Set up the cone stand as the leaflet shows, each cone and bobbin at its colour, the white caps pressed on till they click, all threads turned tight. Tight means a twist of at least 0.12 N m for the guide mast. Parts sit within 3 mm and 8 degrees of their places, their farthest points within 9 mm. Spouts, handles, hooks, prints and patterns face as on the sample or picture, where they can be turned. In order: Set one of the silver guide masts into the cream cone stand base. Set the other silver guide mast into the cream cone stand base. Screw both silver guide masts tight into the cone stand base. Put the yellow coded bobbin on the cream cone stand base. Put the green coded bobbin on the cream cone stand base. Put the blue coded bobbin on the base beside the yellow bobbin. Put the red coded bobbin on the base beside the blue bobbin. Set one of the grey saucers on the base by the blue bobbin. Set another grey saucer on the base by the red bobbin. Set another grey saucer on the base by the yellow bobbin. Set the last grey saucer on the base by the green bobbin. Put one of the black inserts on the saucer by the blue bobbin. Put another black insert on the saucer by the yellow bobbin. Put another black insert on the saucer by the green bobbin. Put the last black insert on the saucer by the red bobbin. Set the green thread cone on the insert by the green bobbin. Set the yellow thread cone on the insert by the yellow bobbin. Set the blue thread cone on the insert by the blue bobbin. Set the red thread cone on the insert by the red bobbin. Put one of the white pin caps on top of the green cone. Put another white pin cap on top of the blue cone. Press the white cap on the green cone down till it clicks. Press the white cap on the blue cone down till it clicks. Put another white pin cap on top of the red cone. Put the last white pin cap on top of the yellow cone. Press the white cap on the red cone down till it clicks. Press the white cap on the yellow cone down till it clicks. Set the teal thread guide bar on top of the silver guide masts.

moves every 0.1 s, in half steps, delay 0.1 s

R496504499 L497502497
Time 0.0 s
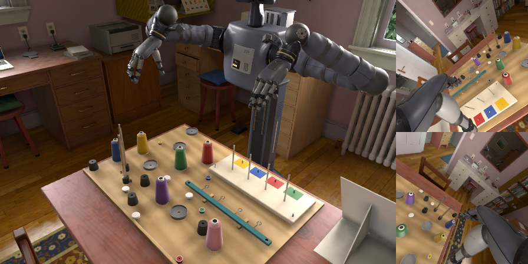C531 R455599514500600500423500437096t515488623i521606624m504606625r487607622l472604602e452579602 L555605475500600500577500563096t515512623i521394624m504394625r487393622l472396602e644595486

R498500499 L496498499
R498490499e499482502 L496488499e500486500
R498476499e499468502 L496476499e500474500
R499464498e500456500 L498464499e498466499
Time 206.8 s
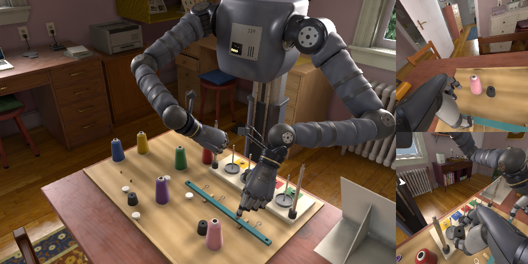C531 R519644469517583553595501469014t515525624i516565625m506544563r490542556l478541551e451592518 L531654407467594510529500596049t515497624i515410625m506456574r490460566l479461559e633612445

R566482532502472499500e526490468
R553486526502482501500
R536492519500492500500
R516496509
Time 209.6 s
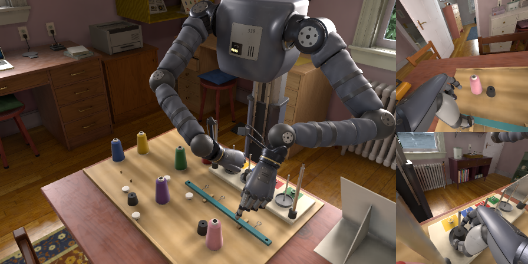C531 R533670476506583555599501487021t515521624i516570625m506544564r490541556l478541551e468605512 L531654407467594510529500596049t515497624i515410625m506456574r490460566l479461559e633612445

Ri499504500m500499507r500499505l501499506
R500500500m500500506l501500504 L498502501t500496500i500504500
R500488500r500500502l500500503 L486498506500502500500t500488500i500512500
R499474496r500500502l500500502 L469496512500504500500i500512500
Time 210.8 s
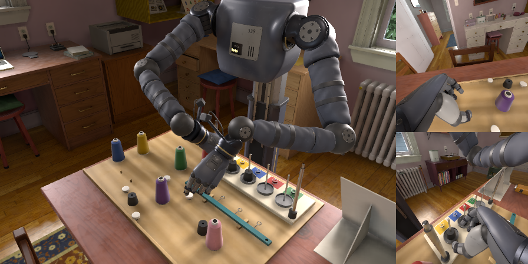C531 R522651469523583550590501456028t516517624i515576625m506543574r490540566l478539560e453597518 L493648421464590524554499584026t515483624i515427625m506457574r490460566l478461559e605621442

R438470525501536498500 L393508537504526507500t500501500i500497500m500500501e414498495
R438470525501536498500e442472581 L395514537506524508500t500501500r500500501e413494497
R438472527500538500500e448468583 L397520536506524508500i500497500
R437472529500538500500e455470587 L397526536506526508500
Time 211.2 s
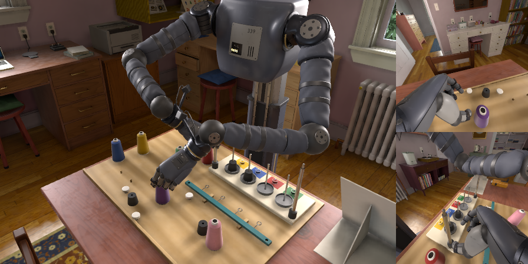C531 R509644474537583542574501433028t516517624i515576625m506543574r490540566l478539560e439592535 L470649429465587534569499572027t515482624i515425625m506457574r490460566l478460560e586621441

R437474529500536500500t499501500e463472587 L399534537508526507500
R439474530500536500500e470472585 L407544533507524506500
R439472528500534500500e475468582 L429554522505518506500
R444474527502530499500 L456560514503512503500
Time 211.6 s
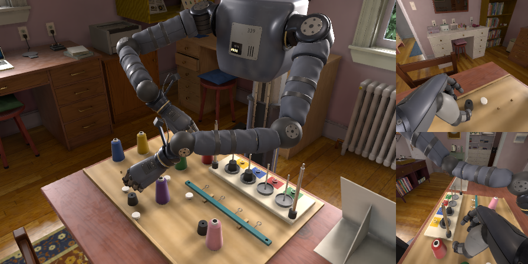C531 R496638479546583530553501415027t515518624i515576625m506543574r490540566l478539560e431586554 L449657437469584544582500557027t515483624i515424625m506457575r490460566l478460560e566618443

R456480520502518499500 L479556506503506503500
R471486514500508500500 L496544501
R486494506 L503528497500500500500
R496500501
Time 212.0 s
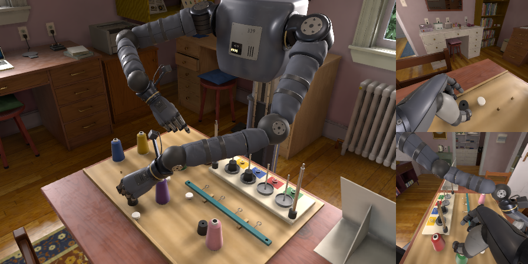C531 R487634483550583524542501409027t515518624i515576625m506543574r490540566l478539560e428582566 L445667438470583547584500554027t515483624i515424625m506457575r490460566l478460560e557617447

hold
hold
L500510500
L500520500
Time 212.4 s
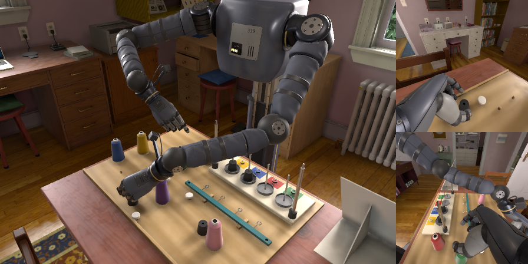C531 R487634483550583524542501409027t515518624i515576625m506543574r490540566l478539560e428581567 L445667438470583547584500554027t515483624i515424625m506457575r490460566l478460560e557617448

L500530500
L501534498
L500528500
L500522500t500495500i500504500
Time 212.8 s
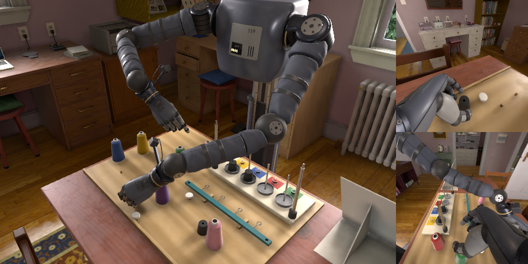C531 R487634483550583524543501409027t515518624i515576625m506543574r490540566l478539560e428581567 L445673438470583547584500554027t515483624i515424625m506457575r490460566l478460560e556618449

L500516500i500505500
L501512498t500495500
Lt500496500i500505500
Lt500496500i500505500
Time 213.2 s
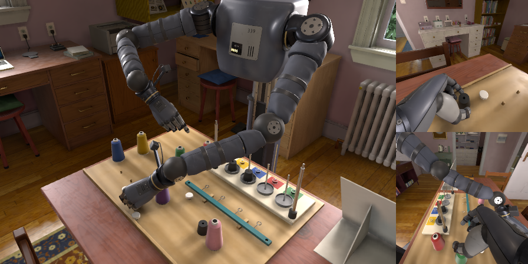C531 R487634483550583524543501409027t515518624i515576625m506543574r490540566l478539560e428581567 L445676438470583547584500554020t515477624i515428625m506457575r490460566l478460560e555618451

Lt500496500
L500502500t500496500i500505500
Lt500498499i500503499r500500499
Lt501493498i501508498m500500498r500500498l501500498
Lt501487496i502513496m500500497r500500497
Lt501486497m500500497r500500497l501500497
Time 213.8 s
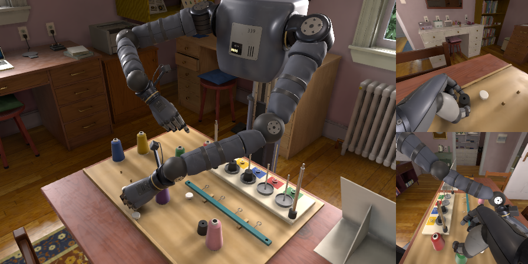C531 R487634483550583524543501410027t515518624i515576625m506543574r490540566l478539560e428581567 L445676438470583547584500554015t515475624i515433625m506457574r490460566l478460559e554618451

L500500500i501513497m500500497r500500497
L500488500m500500497r500500497l500500498
L502470499m500500497r500500497l500500498
L513442498500498500500i502513496m500500497r500500497l500500498
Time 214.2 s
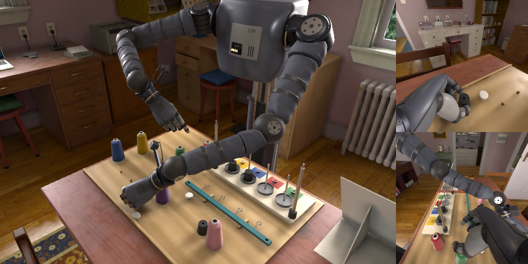C531 R487634483550583524543501410027t515518624i515576625m506543574r490540566l478539560e428581567 L445674438470583547584500554014t515473624i515433625m506457570r490460562l479460556e555618450

L527420493
L547412489500496500500m500500497r500499497l500499498
L564412488500494500500
L575418487500492500500m500500497l500499498
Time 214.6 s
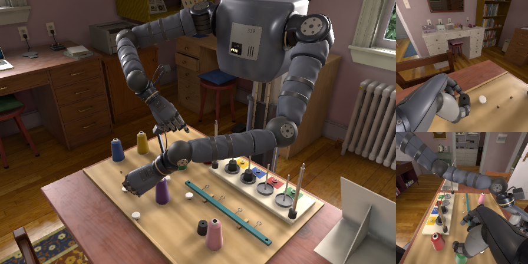C531 R487634483550583524543501409027t515518624i515576625m506543574r490540566l478539560e428581567 L451659437469583546583500556014t515474624i515434625m506457567r490460559l479460554e565618444

R501502498 L579424486502490501500
R503506489 L584430483502490501500m500499498r499499499l500499498
R506514475500502500500 L589434483502490501500e582486470
R511526449499508504500 L594440480500490500500
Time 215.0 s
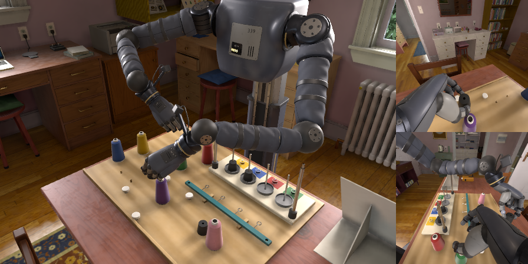C531 R487634482550583524542501409027t515518624i515576625m506543574r490540566l478539560e428582566 L468642433465583543579501562014t515474624i515434625m507456564r490459557l478459552e582619438

R515534427498514506500 L596446481501492498500r500498499
R518538413498518508500 L596448479502492499500
R519542410497522510500e516506425 L598450479502490501500
R519542408495524511500e519502424 L600452480502490501500
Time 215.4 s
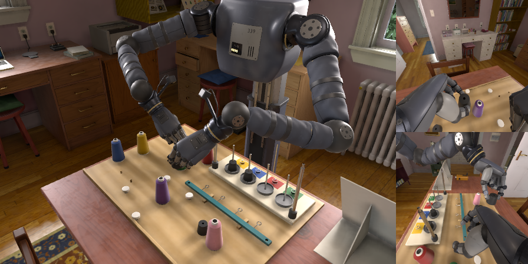C531 R490640468549585519534501406027t515518624i515576625m506543574r490540566l478539560e430585554 L488629429462583541574500568014t515474624i515434625m506456563r490457556l478458551e601615434

R522542406495524511500e525506422 L600452480502492501500
R520544406497524511500e530504421 L600452480501492498500
R520544406497526510500 L601452478501490498500
R520542406497526510500 L601454478502490501500
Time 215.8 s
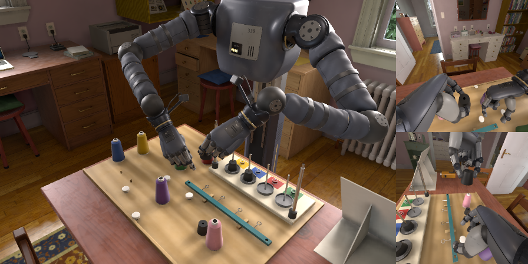C531 R495649448545589509518501402027t515518624i515576625m506543574r490540566l478539560e436587537 L509618425459583537568501573014t515474624i515434625m506456563r490457556l478458550e622605433

R519542410497524511500 L596454481502490501500
R515532429497518510500 L575464487
R510524453498514506500 L550476492500496500500
R505518464499510504500 L538484492500496500500
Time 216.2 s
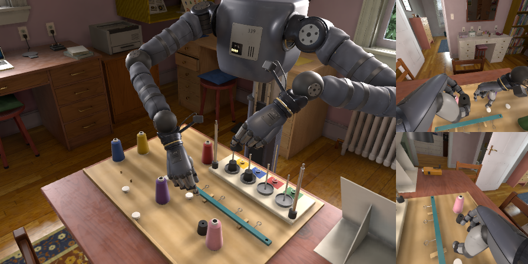C531 R499657429540592501502501400027t515518624i515576625m506543574r490540566l478539560e446590522 L529608421456583535563500578014t515474624i515434625m506456563r490457556l478458550e643587436

R504518466501510504500 L533484493500496500500
R506518464500510506500 L535484494e534456520
R510520459498510506500 L545486495500496500500e525538541
R510524451499510504500 L564488496500494500500e518600564
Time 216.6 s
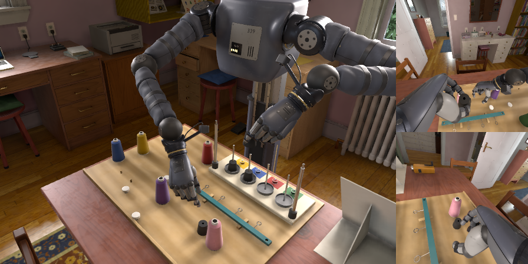C531 R500661421537593499495501400027t515518624i515576625m506543574r490540566l478539560e453592516 L536604420455583534561501579014t515474624i515434625m506456563r490457556l478458550e652574439

R510526445501510504500 L575490495500492500500e513608575
R510522453501508504500 L582506506500492500500
R508516465 L587528518501492498500
R504512480 L580556532501490498500
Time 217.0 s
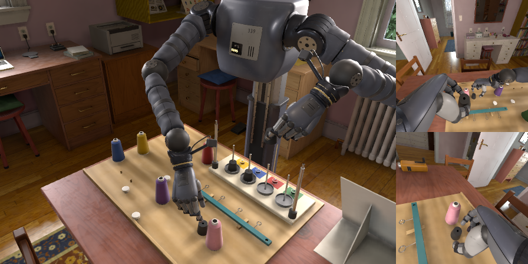C531 R503665411535594497488501401027t515518624i515576625m506543574r490540566l478539560e463595508 L551603419453583531556501583014t515474624i515434625m506456563r490457556l478458550e656595455

L564578544500490500500
L550592548500490500500
L543596546501490498500
R498502499 L535598538501492498500
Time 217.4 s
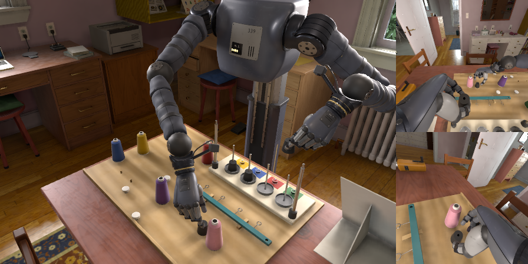C531 R503667408534594496488501401027t515518624i515576625m506543574r490540566l478539560e467596506 L566617428451583528550501587014t515474624i515434625m506456563r490457556l478458550e658609485

L525596528
L514580517500498500500
L505556506
L502532501
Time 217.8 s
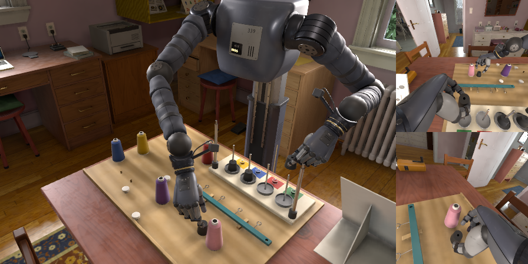C531 R503667408534594496488500401027t515518624i515576625m506543574r490540566l478539560e467595506 L571636434450583526546500589014t515474624i515434625m506456563r490457556l478458550e655612505

hold
hold
hold
hold
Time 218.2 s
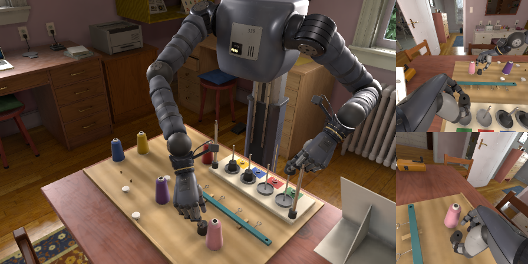C531 R503667408534594496487500401027t515518624i515576625m506543574r490540566l478539560e467595506 L572640434450583526546500589014t515474624i515434625m506456563r490457556l478458550e655612507

R498510499e503510503 L498506499
R498520499e511520505 L498510499501500498500
R500530500e517526505 L498512499
R502534501 L500514500501500498500
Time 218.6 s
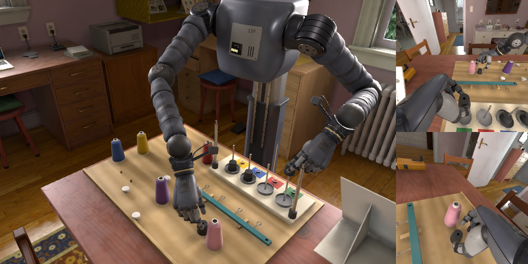C531 R503669408534594496487501401027t515518624i515576625m506543574r490540566l478539560e468598507 L572641434451583526546500589014t515474624i515434625m506456563r490457556l478458550e655613506

R502530501 L501516498
R498522499498502501500t500504500i500496500 L501518498
R498516499i500495500 L500530500
R500512500500500500500t500504500i500495500 L499544502
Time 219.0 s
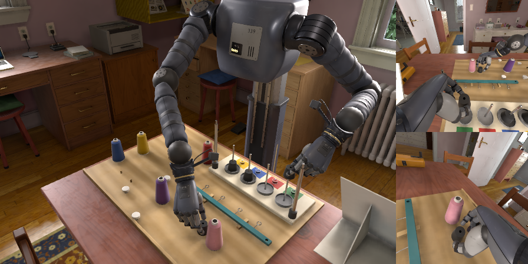C531 R503675408534594495487500401024t515520624i515574625m506543574r490540566l478539560e471602507 L572645434451583526546499589014t515474624i515434625m506456563r490457556l478458550e654613506

Rt500504500i500495500 L499564502
Rt500504500i500495500 L500580500
Rt500504500i500495500 L500584500
Rt500504500i500495500 L500578500
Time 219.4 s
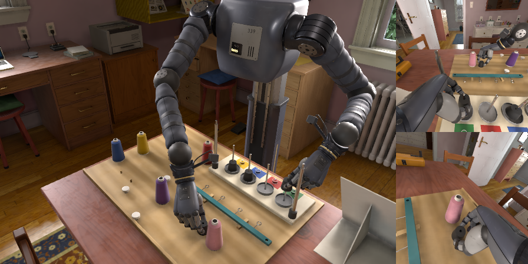C531 R503675408534594496487500401016t515524624i515568625m507543574r490540566l478539560e472602507 L572659434451583526546499589014t515474624i515434625m506456563r490457556l478458550e652615508

Rt500501500i500498500 L500558500
Rt501507499i501493498m500500499r500500499l501501499 L500538500t500489498i501509498
Rt501512497i502488496m500500497r500500497l501500497 L502522501t500496499i500503499
R500504500t501514496i502486496l501500497 L500510500t500501500i500499500
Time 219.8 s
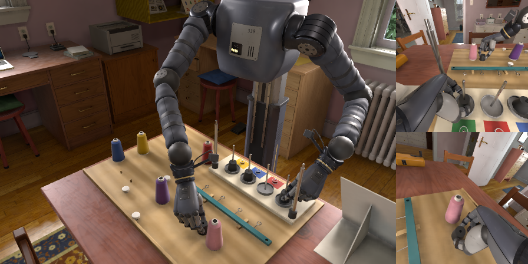C531 R503675408534594496487500401015t515525625i515566625m507543573r490540565l479539559e472602507 L571670434451583526546499589015t515474624i515433625m506456563r490457556l478458550e649618509

Rt501515496i502486496m500500497r500500497l501500497 L500504500t500502500i500498500
Rm500500497r500500497l501500497 Lt500503500i500497500
Rm500500497 Lt500504500i500496500
Rm500500497r499500497l500500498 Lt500507500i500494500m500501505r500502504l500502504
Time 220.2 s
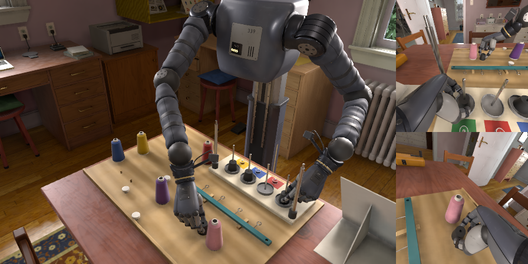C531 R503675408534594496487500401014t515526624i515566625m507544569r491540561l480539555e472602507 L572670434451583526546499589019t515477624i515430625m506456563r490457556l478458550e649618509

Li500495500m500500506r500501504l500501503
Rm500500497r500501497l500501498 Lm500500507r500502507l501502506
R498502499 Lt500501500m500500506r500500504l501501503
R498490499m500500497l500501498 L500492500i500499500m500500505r500500503
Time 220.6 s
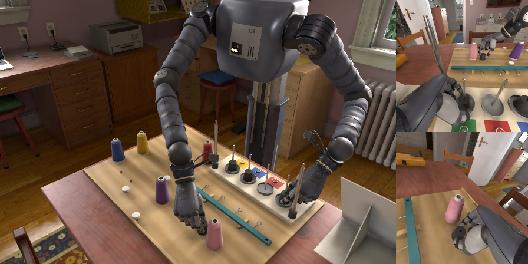C531 R503675408534594496487500401014t515526624i515566625m507544566r490540558l479540553e472602507 L572670434451583526546499589027t515483624i515425625m506456570r490459562l478460556e649618509

R500474500 L500478500m500500503r500500502l500500502
R506456508500494500500m500501498r499501499l500501499 L504468501500504500500r500500502
R511444518500486500500 L510464503500510500500r500500502
R519446533500476500500 L520462504500518500500l500500502
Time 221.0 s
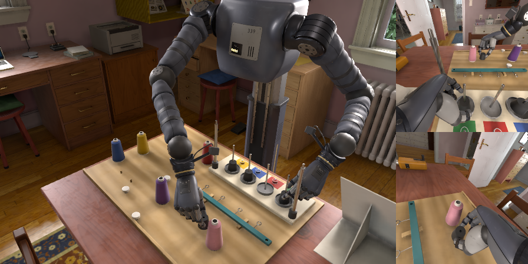C531 R504668409534594497490500401014t515526624i515566625m507544563r490541557l479541551e468600508 L572665434452583527548499588028t515483624i515424625m506456574r490459564l478461558e650617508

R530454545500468500500m500501500r500502499l500501500e454474520 L530462503500524500500r500501501
R536464555501462498500e459476519 L542466506500530500500r500501501
R539470560501460498500e467486519 L546470507500530500500l501500500
R542476561500460500500e473492519 L538476505500524500500
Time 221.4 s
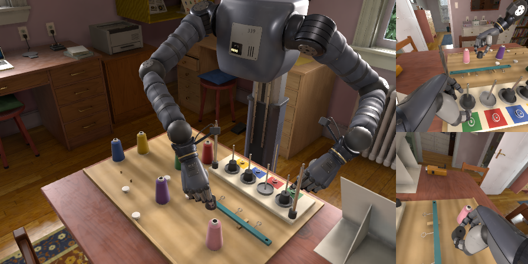C531 R510659420534594504514500401014t515526624i515566625m507545563r490543556l478542551e459595512 L580657435458584535563499577028t515483624i515424625m506456574r490460566l478461560e658609503

R546476562500460500500 L528484504500514500500
R550478557502460499500 L515494505502506501500
R553476551502460499500 L506500502
R562476546500460500500
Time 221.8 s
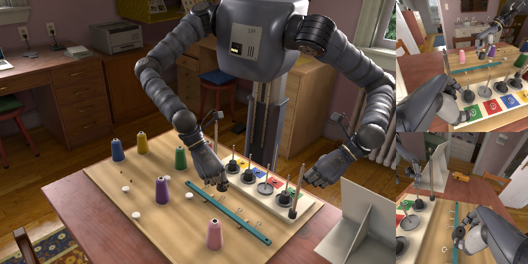C531 R520653433531594514542500409014t515526624i515566625m507545563r490543556l478542551e455594515 L585654437461583539570499571028t515483624i515424625m506456574r490460566l479461559e662604501

R565476540500460500500
R567478533501460498500
R571478528501460498500e528488469
R574478524502460501500e537484461
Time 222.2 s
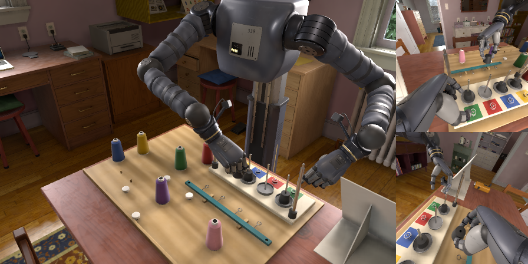C531 R534648441526594522567499426014t515526624i515566625m507545563r490543556l478542551e458594512 L585654436461583539570499571028t515483624i515424625m506456574r490460566l479461559e662604501

R575478520502462501500
R576478517500464500500 L500502500
R575478516500468500500
R561482514500478500500
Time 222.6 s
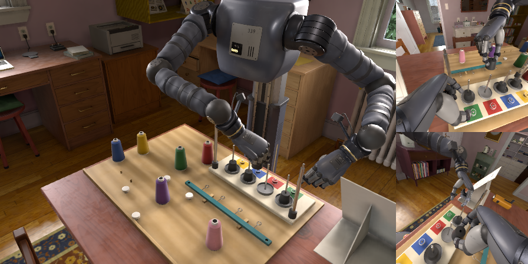C531 R550643446518594529585500447014t515526624i515566625m507545563r490543556l478542551e467592504 L585654436461583539570499571028t515483624i515424625m506456574r490460566l479461559e662604501

R543488511500490500500
R523494507
hold
R500502500501500498500
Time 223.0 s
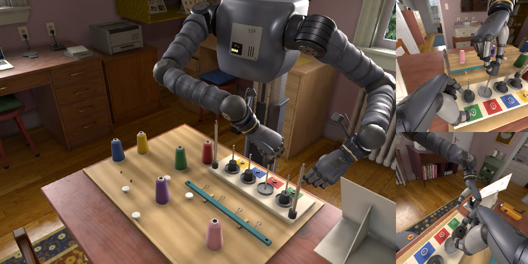C531 R558640448516594530589500453014t515526624i515566625m507545563r490543556l478542551e473591500 L585654436461583539570499571028t515483624i515424625m506456574r490460566l479461559e662604501

hold
hold
R500506500
R500510500499500502500
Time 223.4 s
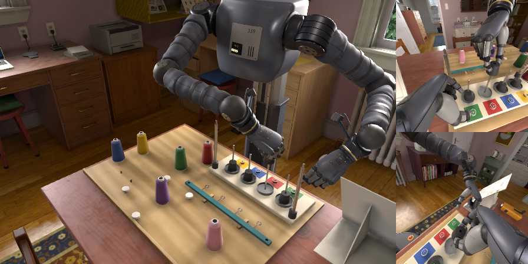C531 R558640448516594530589500454014t515526624i515566625m507545563r490543556l478542551e474591500 L585654436461583539570499571028t515483624i515424625m506456574r490460566l479461559e662604501

R500514500
R500514500
R500516500
R500518500
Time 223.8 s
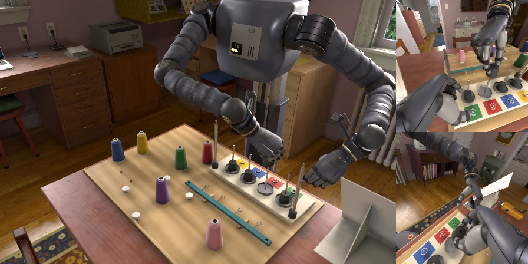C531 R558642448515594530589500454014t515526624i515566625m507545563r490543556l478542551e474592500 L585654436461583539570499571028t515483624i515424625m506456574r490460566l479461559e662604501

R500530500
R500544500
R500564500e513520504
R500580500e521530508
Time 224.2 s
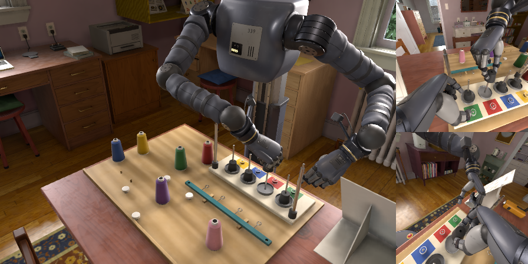C531 R558650448516594530589500454014t515526624i515566625m507545563r490543556l478542551e476596501 L585654436461583539570499571028t515483624i515424625m506456574r490460566l479461559e662604501

R500584500e530548517
R500578500e532550518
R500558500
R500538500t502511498i501490498
